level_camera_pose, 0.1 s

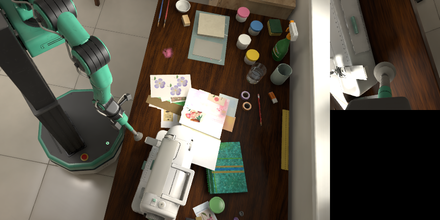R -32 1303 429, 51 81 -28, -71 58 40, 40. Camera 2123, 6 92 40, 100 -7 0
R492826357551581472429558540040

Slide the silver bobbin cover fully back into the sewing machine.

hold
